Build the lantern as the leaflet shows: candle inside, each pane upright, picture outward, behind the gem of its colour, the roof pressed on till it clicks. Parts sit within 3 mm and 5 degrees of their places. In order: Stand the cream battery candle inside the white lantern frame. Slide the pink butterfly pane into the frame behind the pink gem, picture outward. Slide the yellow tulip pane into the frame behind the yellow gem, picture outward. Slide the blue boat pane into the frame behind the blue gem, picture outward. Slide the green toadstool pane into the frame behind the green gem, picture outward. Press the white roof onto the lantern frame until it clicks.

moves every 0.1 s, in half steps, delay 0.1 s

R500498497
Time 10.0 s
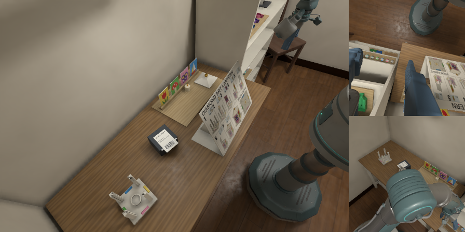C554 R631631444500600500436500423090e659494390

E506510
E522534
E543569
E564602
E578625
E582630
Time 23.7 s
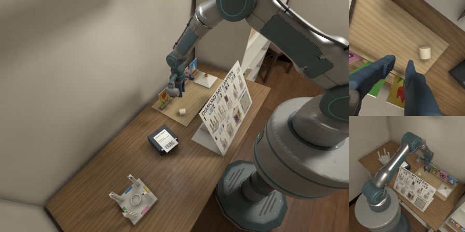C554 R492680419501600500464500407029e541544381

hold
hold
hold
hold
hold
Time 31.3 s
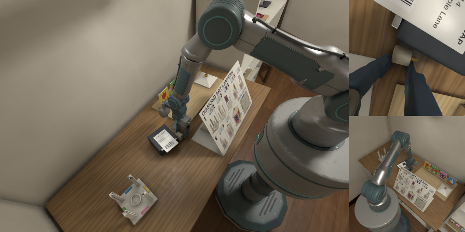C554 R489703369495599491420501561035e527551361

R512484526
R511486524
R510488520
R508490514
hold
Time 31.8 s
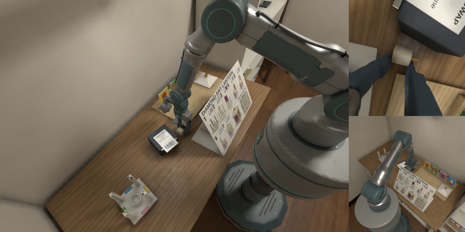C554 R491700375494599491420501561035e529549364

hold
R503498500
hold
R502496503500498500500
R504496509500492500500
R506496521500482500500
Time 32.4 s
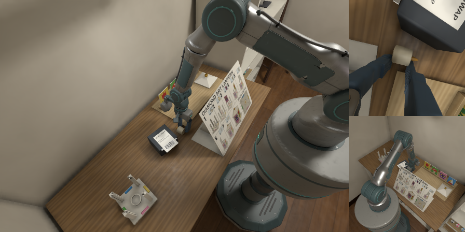C554 R491700376495599491420501560035e529548365

R506496532500470500500
R507496543500462500500
R509496546500460500500
R508496547501460502500
R508496546501458502500
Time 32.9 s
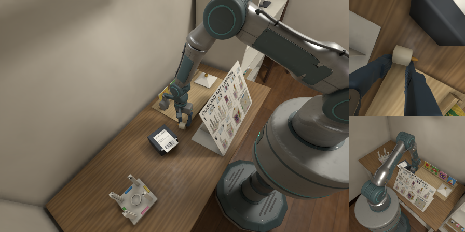C554 R492699384497599490407501537035e531550370

R509496547500458500500
R507496548500458500500
R508496547500460500500
R508496545500460500500
R509498544502460500500
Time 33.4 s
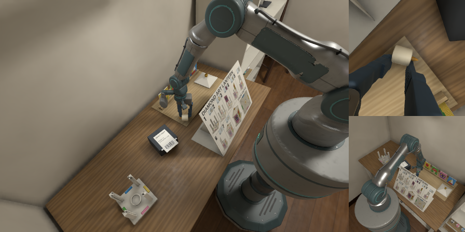C554 R494699396501599489400501501035e534553377

R508500541502464500500
R506504529500474500500
R503510515500486500500
R501510504
hold
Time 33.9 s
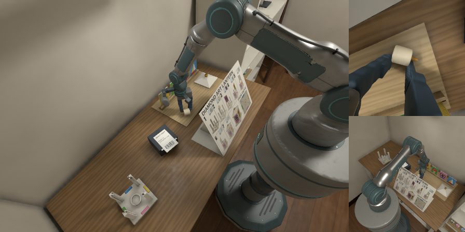C554 R495701405504599490403501474035e535557381

R502498499
hold
hold
R501498498500500500521
hold
hold
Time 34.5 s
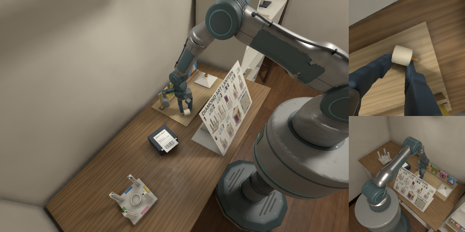C554 R495701405504599490403501474035e535557381

hold
hold
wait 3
R500496500
R496492499
R494482498
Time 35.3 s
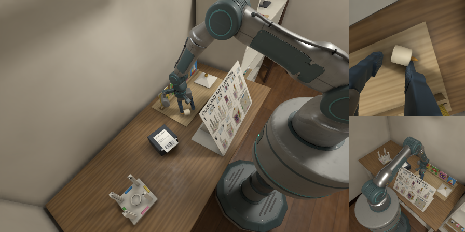C554 R495701405504599490403501474056e535557381

R498464501
R501450502
R501442504
R501448502500508500500
R501460502500522500500
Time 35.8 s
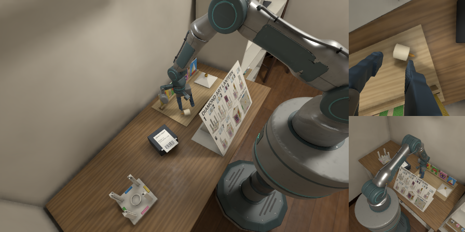C554 R494691406504599490403501475056e537549379

R504476501502538500500
R506488501504548501500
R506496499504554500500
R506500498504556500500
R506500500504556500500
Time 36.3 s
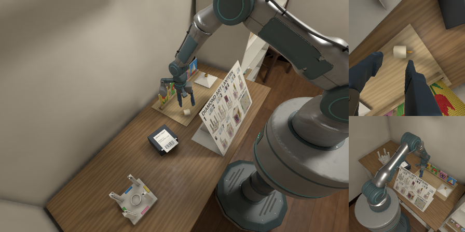C554 R494687406500600492401501512056e539545379

R506500499504556499500
R508498498504556499500
R508498499504554499500
R508500498504554498500
R507500500503556498500
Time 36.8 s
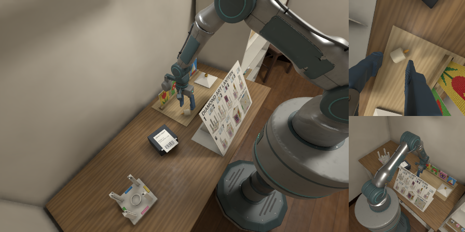C554 R496688406498600496419501558056e540543378

R507500499503556498500
R507498499500554497500
R507500498500554497500
R507500500502552497500
R507500499502544496500
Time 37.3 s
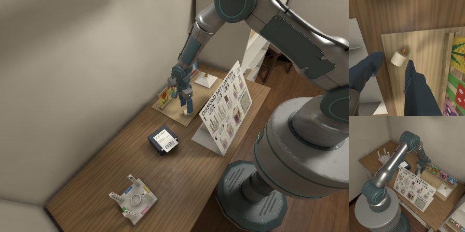C554 R497688406499600498456501590056e539543377

R505498498501530498500
R504498499501516498500
R502498499500506500500
R502498499500502500500
hold
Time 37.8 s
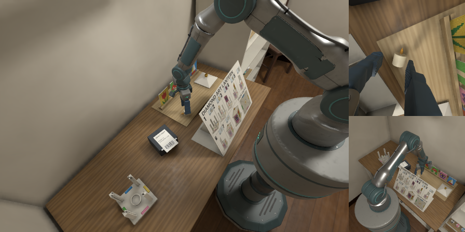C554 R498688406500600499474501597056e539543377

hold
hold
R502506499
R502518499
R502530499
R502536501
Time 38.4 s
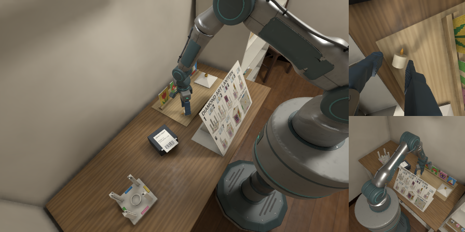C554 R498691406501600499474501597056e539545378

R502538501
R504536499502502501500
R503528497
R501520496
R503512497
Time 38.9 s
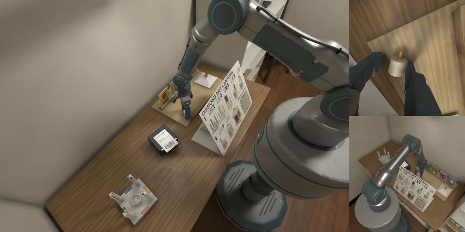C554 R498701406501600500475500597056e535553379

R503510497
R503504497
hold
hold
hold
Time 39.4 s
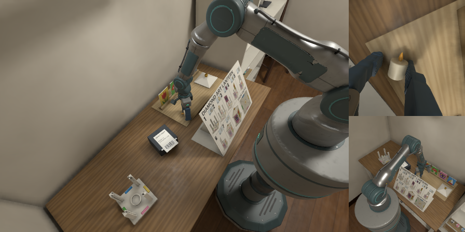C554 R498702405500600500475500597056e535554380

R502498500500500500474
hold
hold
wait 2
R500496498
R500496498500500500493
